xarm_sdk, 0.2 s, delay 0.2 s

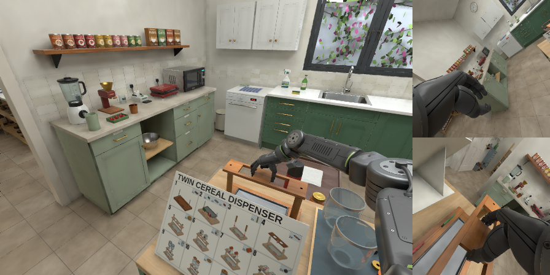R 552 -519 189, -1 0 -100, 85 53 0, 60, tips 13 5 105, 20 78 106, 5 78 105, -9 36 47, -18 35 43. L 572 329 455, 36 -11 -93, -79 50 -36, 16, tips 13 -25 105, 20 -53 105, 5 -54 106, -8 -34 55, -18 -33 50. Base. Head -28 27. Camera 135 -43 670, 79 -41 -46, -47 -88 0
right.set_servo_cartesian([552.5, -519.2, 188.7, -179.8, -0.2, 121.8])
right.set_gripper_position(637)
right.move_thumb(12.7, 5.0, 104.8)
right.move_index(19.8, 78.0, 105.6)
right.move_middle(4.9, 77.9, 105.3)
right.move_ring(-8.9, 36.2, 46.7)
right.move_little(-18.4, 34.8, 42.5)
left.set_servo_cartesian([572.3, 329.0, 455.2, -158.7, 5.2, -120.1])
left.set_gripper_position(171)
left.move_thumb(12.9, -24.7, 104.6)
left.move_index(19.7, -53.2, 105.3)
left.move_middle(5.3, -53.8, 105.6)
left.move_ring(-7.9, -34.0, 55.3)
left.move_little(-17.7, -33.0, 50.1)
base.move(0.0, 0.0, 0.0)
head.move(-27.8, 27.3)

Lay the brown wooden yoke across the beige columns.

right.set_servo_cartesian([552.3, -518.9, 175.5, -179.7, -0.3, 121.8])
right.set_gripper_position(480)
right.move_thumb(14.8, 46.9, 93.9)
right.move_index(19.1, 54.1, 104.5)
right.move_middle(4.7, 55.8, 102.0)
right.move_ring(-9.1, 36.4, 46.6)
right.move_little(-18.1, 34.8, 42.5)
left.set_servo_cartesian([572.3, 329.3, 455.2, -158.7, 5.3, -120.1])
left.set_gripper_position(176)
left.move_thumb(12.9, -24.5, 104.6)
left.move_index(20.2, -52.9, 105.3)
left.move_middle(5.2, -53.5, 105.5)
left.move_ring(-7.9, -34.0, 55.4)
left.move_little(-17.5, -33.1, 50.2)
base.move(0.1, -0.1, 0.0)
